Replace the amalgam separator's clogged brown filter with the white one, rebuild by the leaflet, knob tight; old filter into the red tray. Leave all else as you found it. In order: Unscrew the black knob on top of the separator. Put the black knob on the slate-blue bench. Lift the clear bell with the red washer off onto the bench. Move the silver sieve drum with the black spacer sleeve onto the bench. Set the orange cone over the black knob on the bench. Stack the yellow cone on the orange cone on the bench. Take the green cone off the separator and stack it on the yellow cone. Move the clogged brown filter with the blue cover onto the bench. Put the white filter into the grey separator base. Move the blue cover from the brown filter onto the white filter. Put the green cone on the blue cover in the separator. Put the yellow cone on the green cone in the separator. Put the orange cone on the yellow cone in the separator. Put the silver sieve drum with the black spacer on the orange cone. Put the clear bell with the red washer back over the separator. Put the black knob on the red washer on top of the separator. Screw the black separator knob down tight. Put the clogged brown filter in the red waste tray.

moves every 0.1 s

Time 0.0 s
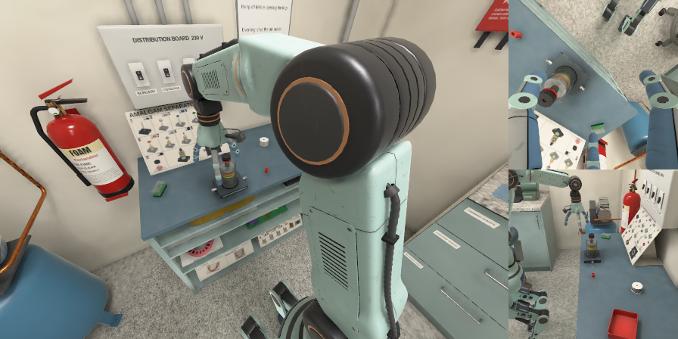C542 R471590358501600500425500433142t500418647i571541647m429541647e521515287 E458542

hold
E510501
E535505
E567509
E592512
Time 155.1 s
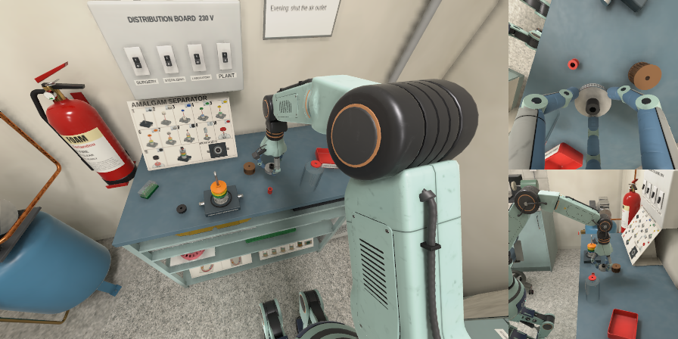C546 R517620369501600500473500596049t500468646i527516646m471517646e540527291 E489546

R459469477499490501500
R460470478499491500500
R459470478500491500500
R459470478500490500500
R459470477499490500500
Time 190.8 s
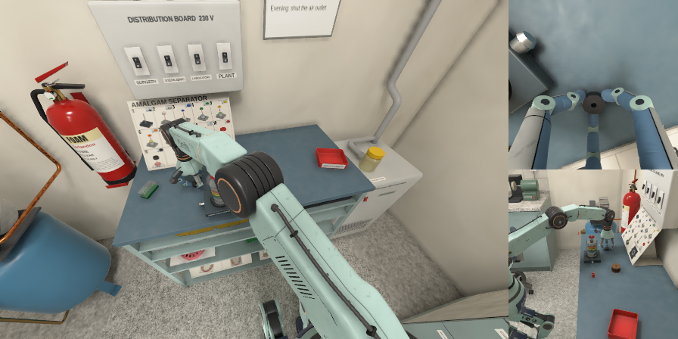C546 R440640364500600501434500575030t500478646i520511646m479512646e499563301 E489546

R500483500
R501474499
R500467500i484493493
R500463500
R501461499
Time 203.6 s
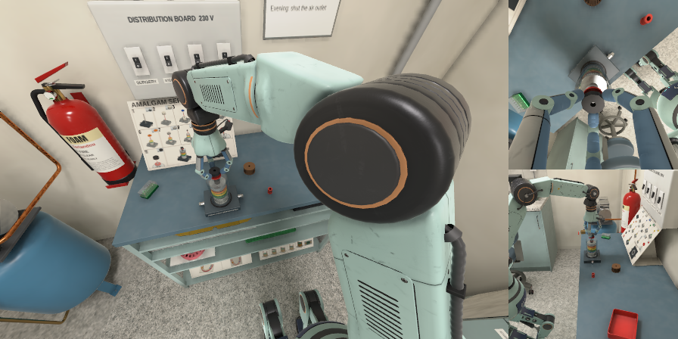C546 R470598344500600499545500411033t500476646i521512646m478513646e527522278 E489546

R500500500500547500500t500509497i491495496m511493496
R500500500500557500500t500509497i489495495m512492495
R500500500499559500500t500510496i487494494m513491494
R500500500499559500500t500511495i485493493m514490493
R500500500500559500500t500513495i484493492m516489492
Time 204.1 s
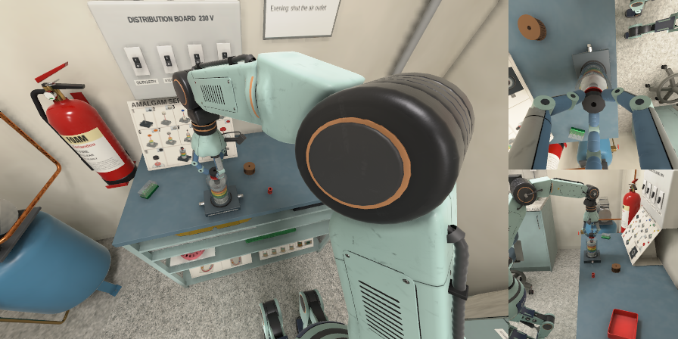C546 R470598344499600500448500415031t500478646i521511646m480513646e527522278 E489546

R500500500500559500500
R500500500499560500500
R500500501499560500500m515488492
R500500501500559500500
R500500501500559500500
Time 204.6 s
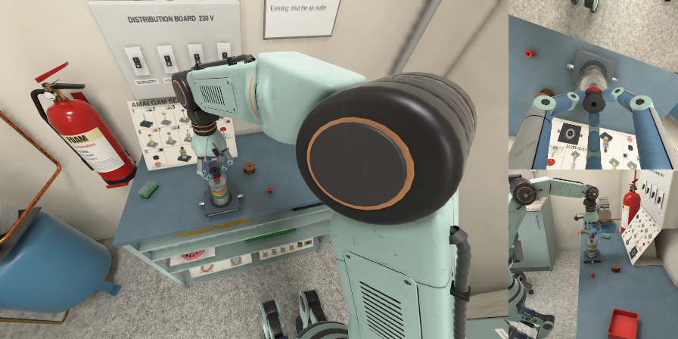C546 R470598344500600501400500509030t500478646i521511646m480513646e527522278 E489546

R500500501499560500500
R500500501499559500500
R500500501500559500500
R500500501500560500500i483494492
R501500501500559500500
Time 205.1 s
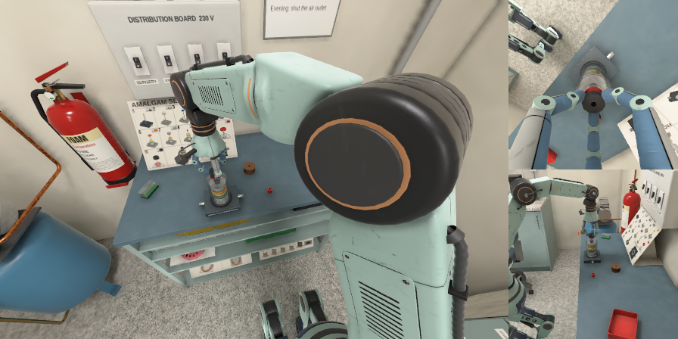C546 R470598344501600500466500594030t500478646i521511646m480513646e527522278 E489546

R501500502500559500500
R501500501500559500500
R501500501500560500500
R501500501500559500500
R502500501500559500500
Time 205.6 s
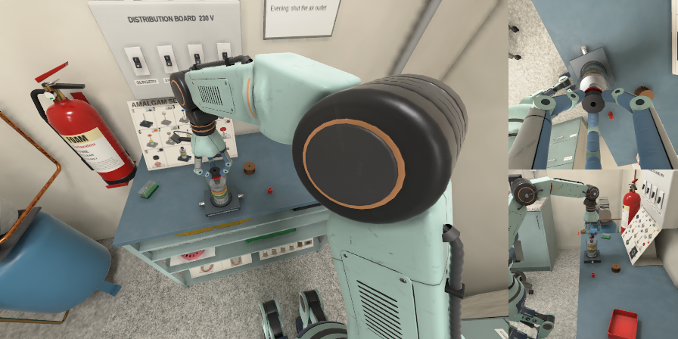C546 R470598344501600500570500571030t500477647i520512646m479512646e526522278 E489546

R502500501500559500500
R502500501500559500500
R502500500500559500500i485493493m516491492
R501500500500559500500
R501500500499555500500
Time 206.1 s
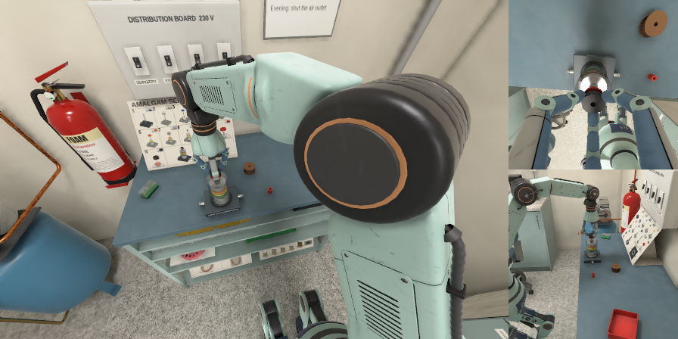C546 R470598344500600500595500468030t500477647i519512646m479512646e527522278 E489546

R501500500499534500500
R501500500500512499500
hold
hold
Rt500510496i489495496m513493495
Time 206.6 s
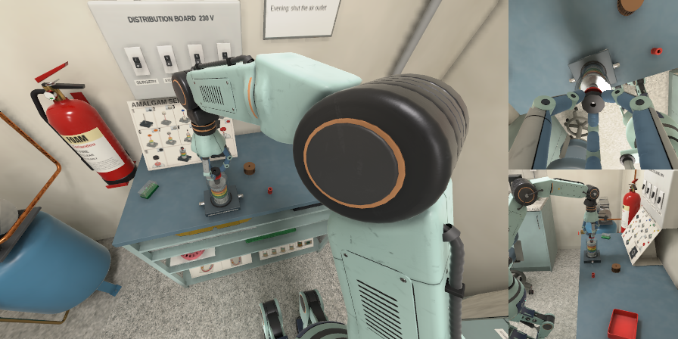C546 R470599344500600500581500441030t500477647i519511646m479512646e527522279 E489546

R501500500500496500500t500503499i496498499m505497499
R501500500500475500500t500499500i501500500m499500500
R501500499500452500500t500497500i503501500m498502500
R501500499500443500500t500496500i505502500m497503500
R500499499501441500500i504502500m497503500
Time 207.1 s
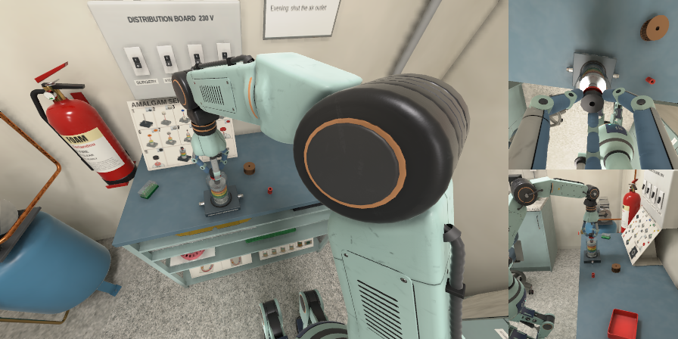C546 R470598344500600499600500497037t500473647i522513646m477513647e527522278 E489546

R500499500501441500500i502501500m499501500
R500499500500441500500t500498500
R500500500500441500500i501501501m499500500
R500500500500441500500m499500500
R500500500500441500500i501501500
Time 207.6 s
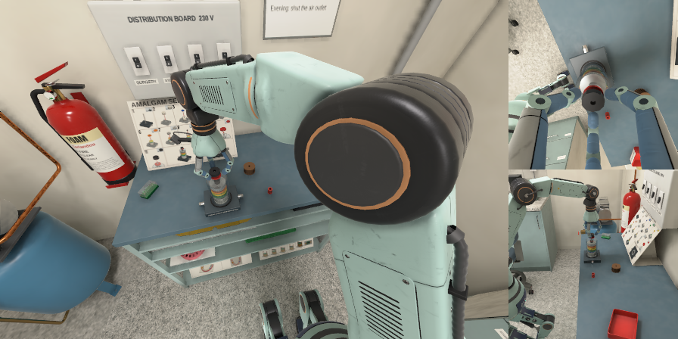C546 R470598344501600500547500588042t500471647i525515647m475515647e527522278 E489546

R500500500500440500500
R500500500500440500500
R500500500500441500500
R500500500500441500500
R500500500500441500500
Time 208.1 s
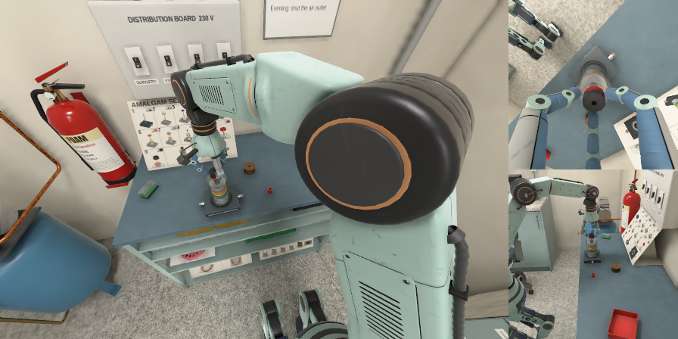C546 R470598344500600500440500580043t500470647i525515646m474515647e527522278 E489546

R500500500500441500500
R500500500501441500500
R500500500501441500500
R500500500500441500500
R500500500500441500500
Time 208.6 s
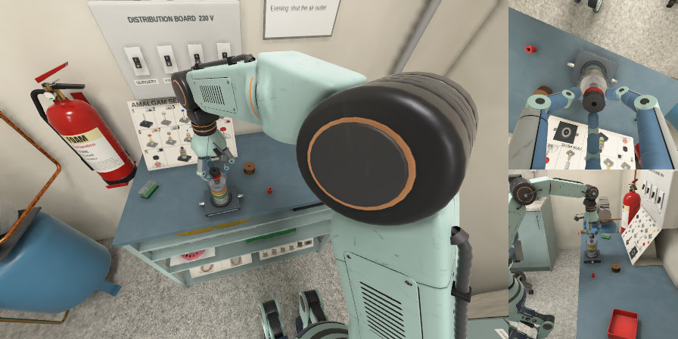C546 R470598344500600500402500481043t500470647i525515646m474515647e527522278 E489546

R500500500500441500500
R500500500500441500500
R500500500501441500500
R500500500501442500500
R500500500500442500500
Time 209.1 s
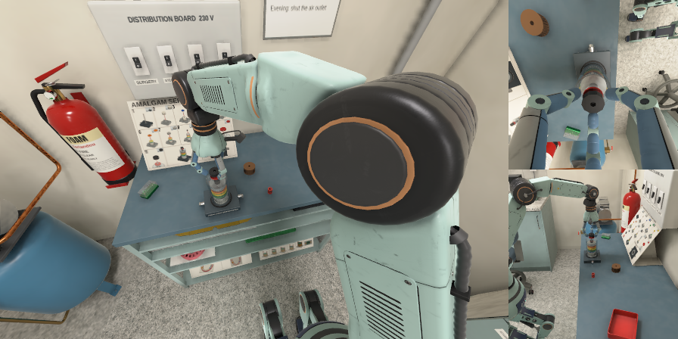C546 R470598344500600500475500403043t500470647i525515646m474515647e527522278 E489546

R500500500500441500500
R500500500500445500500
R500500500500466500500
R500500500500488500500
hold
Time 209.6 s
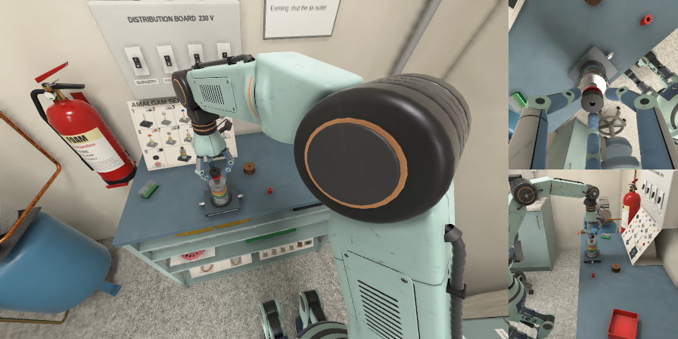C546 R470598344500600499548499412043t500470647i525515646m474515647e527522278 E489546

hold
Rt500506500i496498501m505497500
hold
Rt500506500i496497500
Rt500501500i495496500
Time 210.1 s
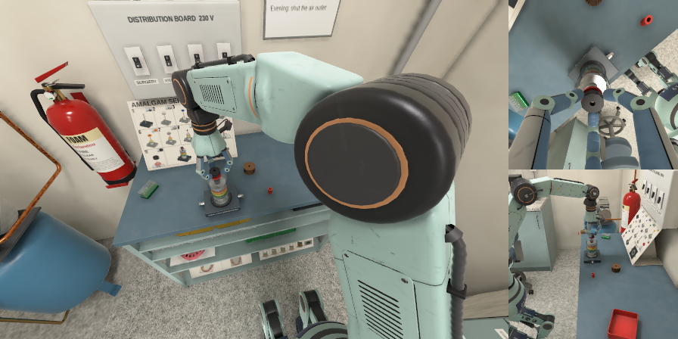C546 R470598344500600499548499412034t500475648i521513647m478513647e527522278 E489546

Ri495496499m501500499
Rt500503499i499499499m502499499
Rt500508497i494497497m508495497
R500501500500504500500t500512495i489494494m513492494
R500500500500523500500t500512495i488493494
R500500500500544500500t500511496
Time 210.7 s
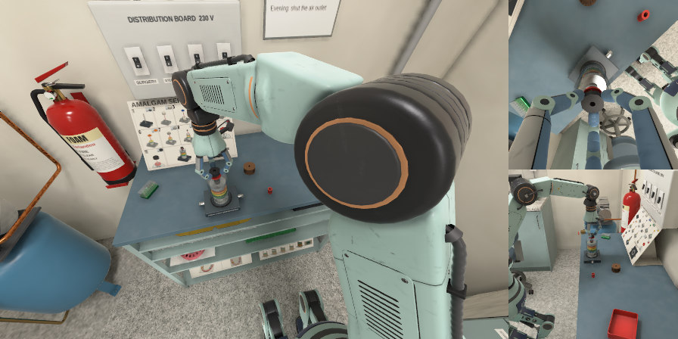C546 R470598344500600499534499406031t500477647i520511646m479513646e527522278 E489546

R500500500500553500500t500511496i488494495m512491495
R500500500500555500500t500512495i486493493m514489493
R500500500500555500500t500514494i484492492m515488492
R500500500500555500500i483491492m516488492
R500500501499555500500
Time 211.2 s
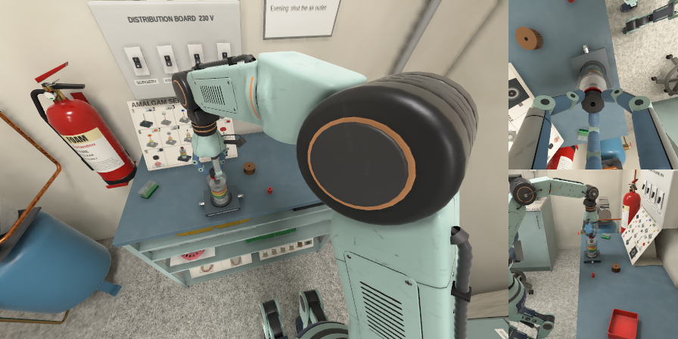C546 R470598344500600500437500422030t500477646i519511646m479513646e527522278 E489546

R500500501499554500500m516487492
R500500501500555500500
R501500501500555500500
R501500501500556500500
R501500501499556500500
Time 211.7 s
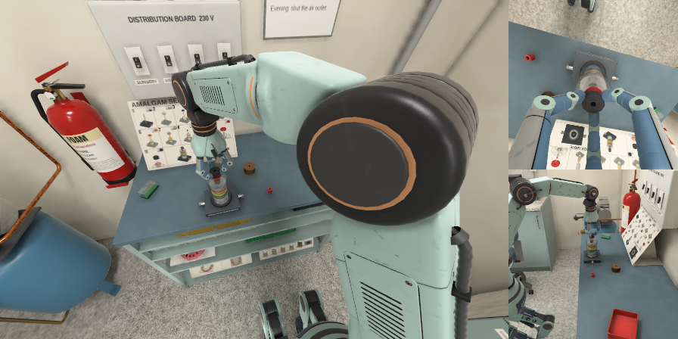C546 R470598344500600501401500515030t500477646i520511646m480513646e527522278 E489546

R501500501499555500500
R501500501500554500500
R501500501500555500500t500513495i482492492m515487492
R501500501499555500500
R502500501499555500500
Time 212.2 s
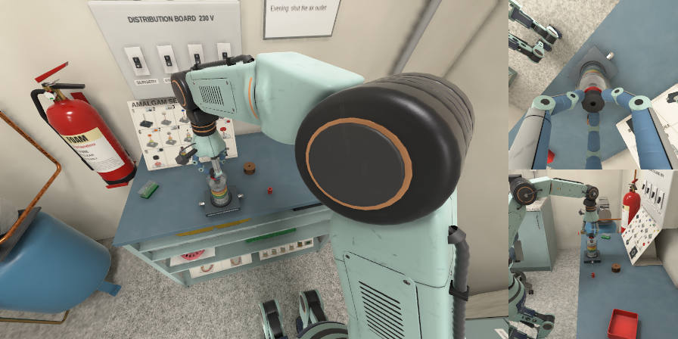C546 R470598344500600500463500593030t500477647i520511647m480513646e527522278 E489546

R502500500500555500500
R502500500500556499500t500514494i481493491m513487492
R501500500499555500500
R501500500499555500500
R502500500500555500500
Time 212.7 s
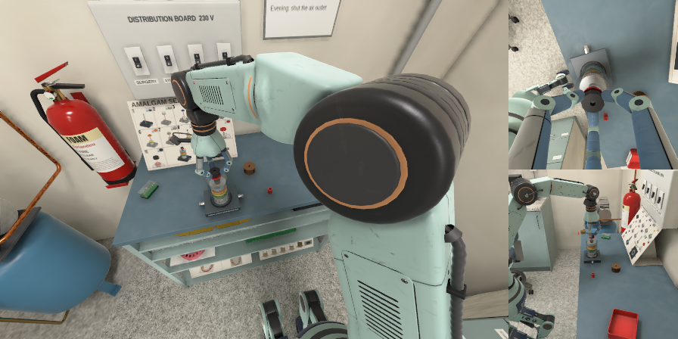C546 R470598344500600500561500579030t500477647i519511646m480512646e527522278 E489546

R502500500500555500500
R501500499499555500500
R501500499499555500500
R501500499500555499500
R501500499500554499500
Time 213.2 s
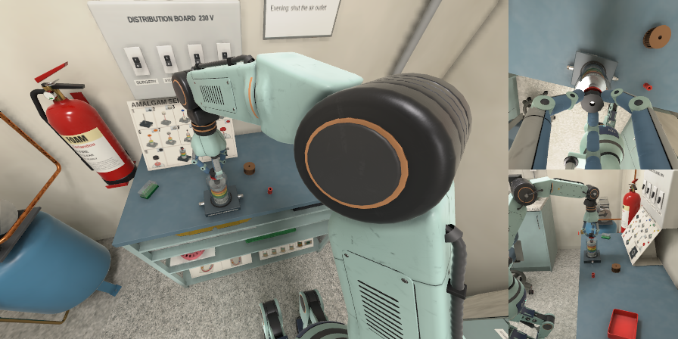C546 R470599344500600500599500486030t500476647i519511646m479512646e527522278 E489546

R501500499499551500500
R500500499499532500500
R500500500500512500500i484492492m515487492
hold
hold
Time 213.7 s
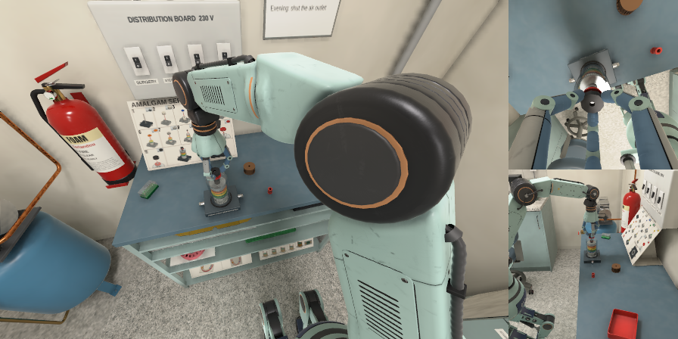C546 R470599344500600500580500441030t500476647i518511646m479511646e527522278 E489546

R500500499500499500500t500511496i488494494m512491494
R500500499500495500500t500504499i496498499m504497499
R500500499500476500500t500499500i501501500m499501500
R500500500500456500500t500497500i503502500m497502500
R499500499500447500500t500496500i504502500m496503500
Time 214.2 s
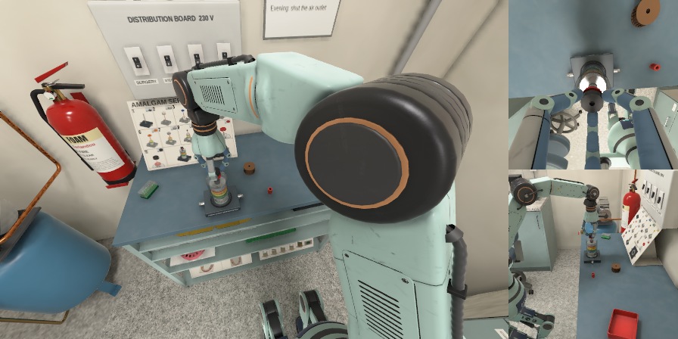C546 R470598344500600499596500472034t500474647i520513646m477512647e527522278 E489546

R499500499501445500500t500496499i505502500
R500500500501445500500
R500500500500445500500i503501500m500501500
R500500500500445500500
R500500500500446500500
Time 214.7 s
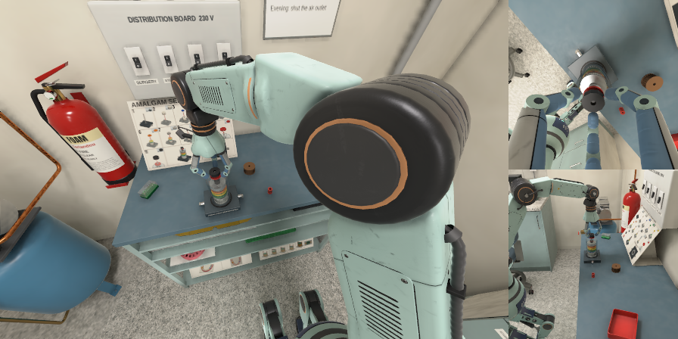C546 R470598344500600500572500569043t500470646i525515646m474515647e527522278 E489546

R500500500500446500500
R500500501500445500500
R500500501500445500500
R500500500500446500500
R500500500500445500500
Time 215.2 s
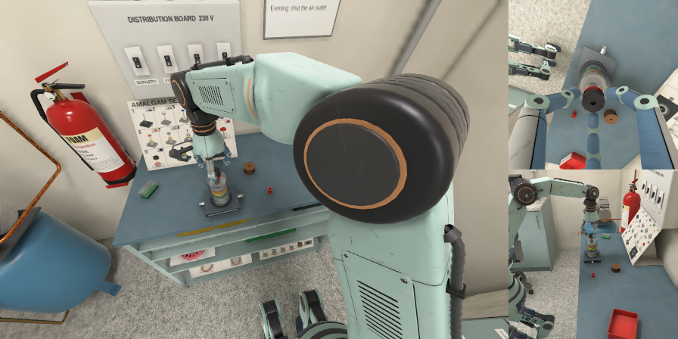C546 R470598344501600500477500597043t500470646i526515647m474515647e527522278 E489546

R500500500501445500500
R500500500501446500500
R500500499500446500500
R500500500500445500500
R500500500500445500500
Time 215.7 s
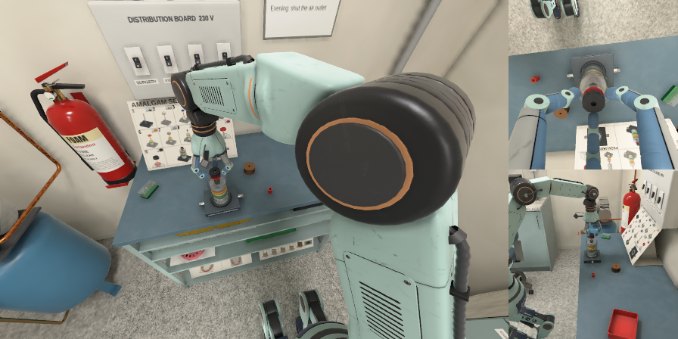C546 R470599344500600501404500529043t500470646i526515647m474515647e527522278 E489546

R500500500500445500500
R500500500500445500500
R500500500500445500500
R500500500501445500500
R500500500501445500500
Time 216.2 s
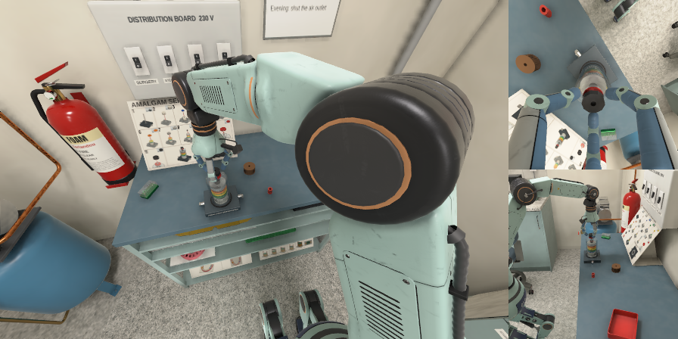C546 R470599344500600500427500432043t500470646i526515647m474515647e527522278 E489546

R500500500500446500500
R500500500500445500500
R500500500500445500500
R500500500501445500500
R500500500501449500500
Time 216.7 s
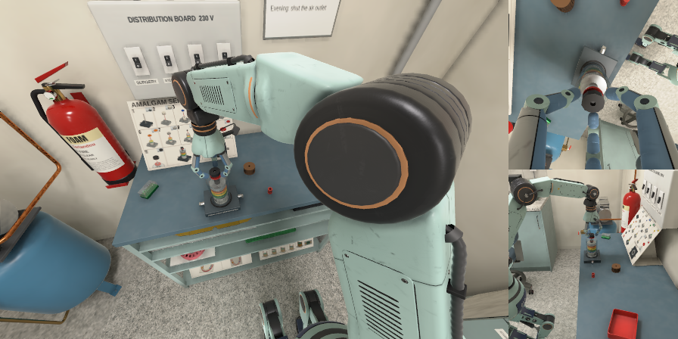C546 R470598344500600500522500402043t500470646i526515647m474515647e527522278 E489546

R500500500500469500500
R500500500500489500500
hold
hold
Rt500504500i496498500m505497500
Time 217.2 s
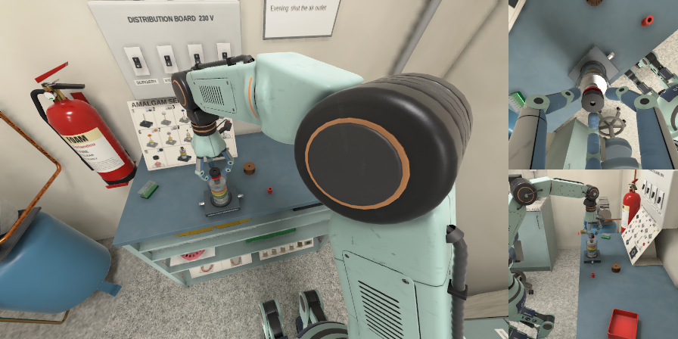C546 R470598344500600500548500412043t500470646i525515647m475515647e527522278 E489546

hold
Rt500504500i496498500m505497500
Rt500504500i496497500m505497500
Rt500504500i496497500m501499499
Rt500499500i498499500
Rt500504498i494497497m508495496
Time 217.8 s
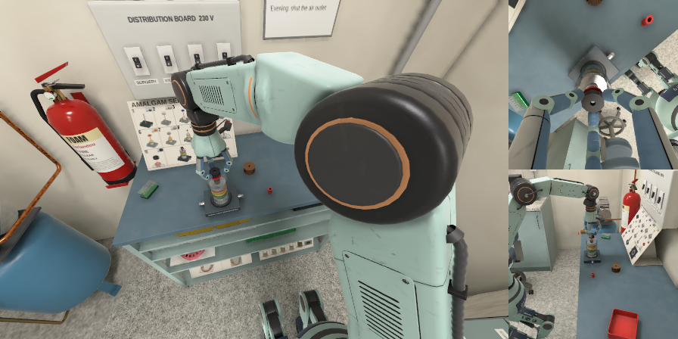C546 R470598344500600500548500412033t500475647i521512647m478513647e527522278 E489546

R500500500500504500500t500508497i489494495m514492495
R500500500500523500500t500509496m514492494
R500500500500544500500i489494495
R500500501499553500500t500509497i488494495m513491494
R500500501499555500500t500510496i486494493m514490493
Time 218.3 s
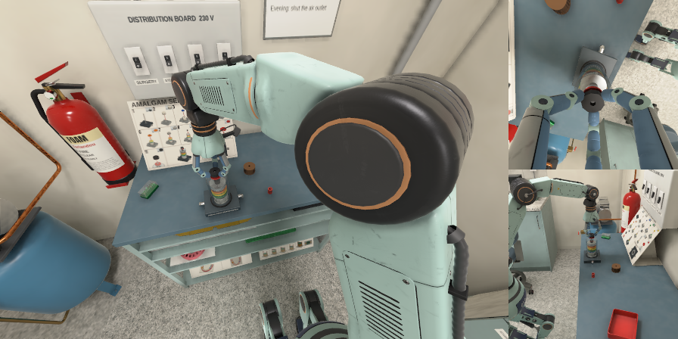C546 R470599344500600500496500400030t500476646i520511646m481512647e527522278 E489546

R501500500500555500500t500511496i484493492m516489492
R501500500500554500500t500511496i483492492
R501499500500555500500
R501499501500555500500m517488491
R500500500500555500500
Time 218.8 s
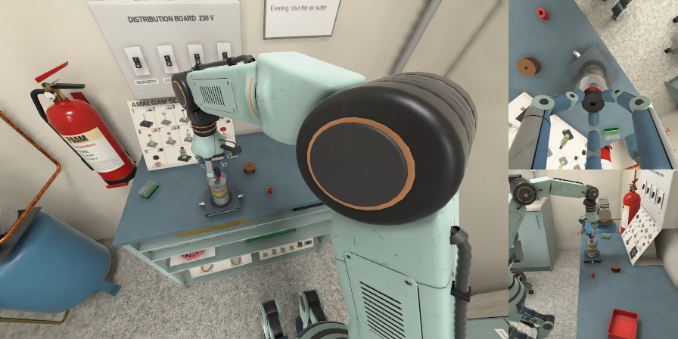C546 R470599344500600501412500453030t500477646i520511646m481512647e527522278 E489546

R500500500499556500500
R501500500499555500500
R501500500500555500500
R501500500500555500500
R501500500499555500500
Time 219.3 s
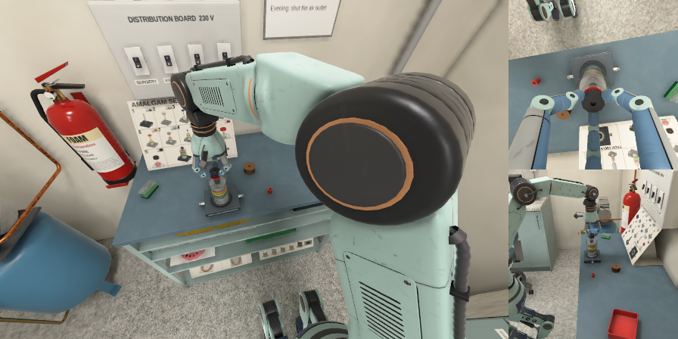C546 R470599344500600501415500553030t500477646i520511646m481512647e527522278 E489546

R501500500499556500500
R501500500500555500500
R501500500500554500500i483493492m515488492
R500500500500554500500
R500500500499555500500
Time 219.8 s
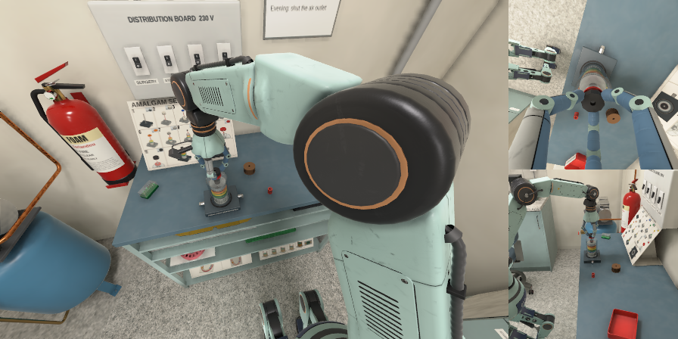C546 R470599344501600500503500600030t500477646i520511646m481512647e527522278 E489546

R501500499499555500500
R500500500500555500500
R500500500500555500500
R500500500500556500500
R500500500500555500500
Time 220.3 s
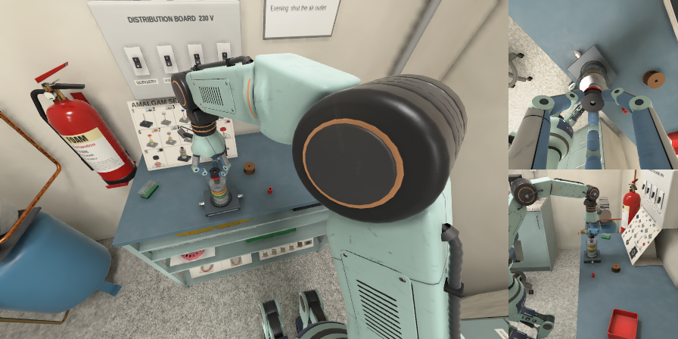C546 R470599344501600499588500547030t500476646i520511646m481511647e526523279 E489546

R500500500500554500500
R500500500500555500500
R500500500500556500500
R500500500500551500500
R500500500500531500500
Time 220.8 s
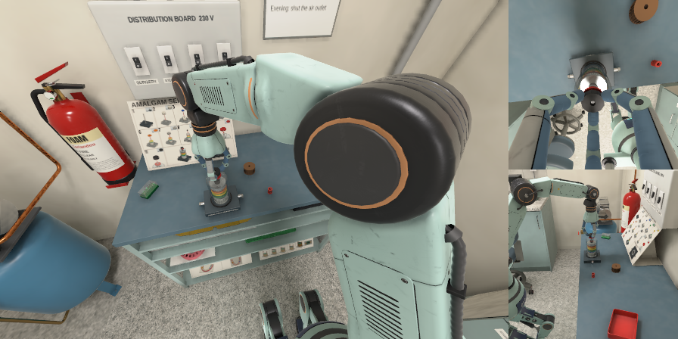C546 R470599344500600500587500450030t500476646i520511646m481511647e527522278 E489546

R500500500500511500500
Rt500510496i485496494m513490494
Rt500508497i488497495m510491495
Rt500506497i491498496m508493496
Rt500502499i497499499m503498499
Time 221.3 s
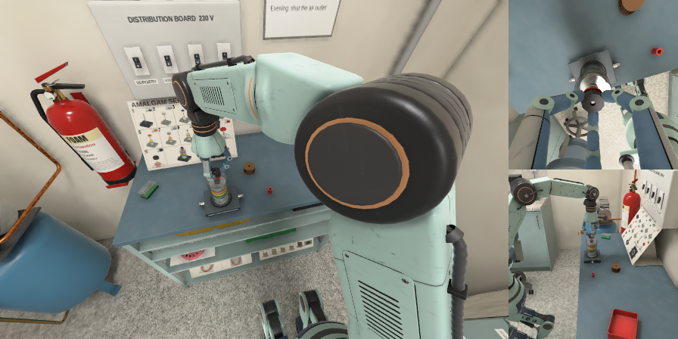C546 R470599344500600500581500442030t500476646i519512646m480511647e527522278 E489546

R500500500500496500500t500499500i501500500m500501500
R500500500500476500500t500497500i503501500m498502500
R500500500500454500500t500496500i504502500m497502500
R500500501500444500500
R500500501501442500500i503501500m497502499
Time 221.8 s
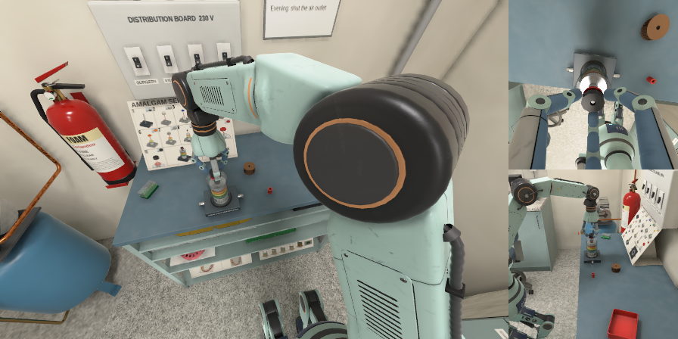C546 R470599344500600499600500496039t500472646i523514646m477514647e527523279 E489546

R500500501501442500500i502501500
R500499500500442500500
R500500500500442500500
R500500500500441500500t500499500
R500500500500443500500
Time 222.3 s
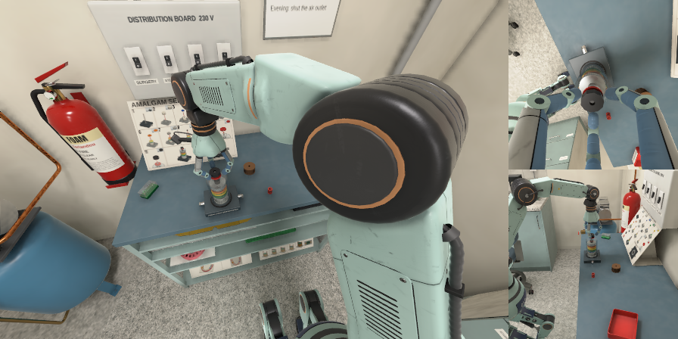C546 R470599344501600500549500587042t500471646i525515646m475515646e526522278 E489546

R500500500500442500500
R500500500500442500500
R500500500500442500500
R500500500500442500500
R500500500500442500500
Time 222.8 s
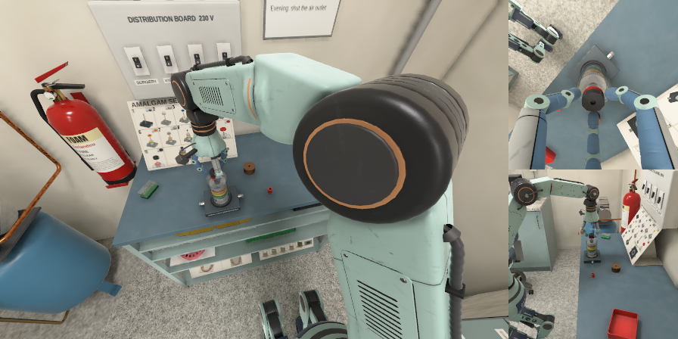C546 R470599344501600500445500583043t500470646i525515646m475515646e527522278 E489546

R500500500500442500500
R500500500501442500500
R500500500501441501500
R500500500500442500500
R500500500500442500500
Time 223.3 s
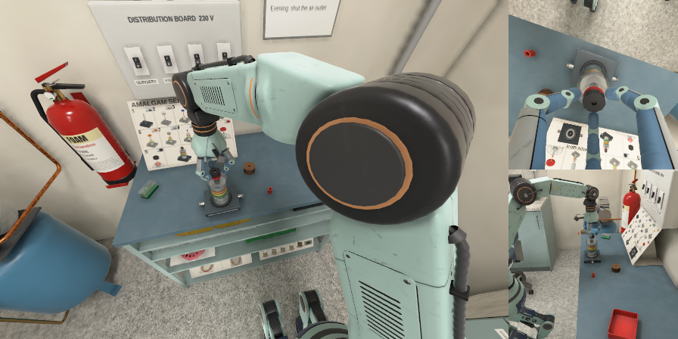C546 R470599344500600500401500488043t500470646i525515646m475515646e527522278 E489546

R500500500500442500500
R500500500501442500500
R500500500501443500500
R500500500500442500500
R500500500500446500500
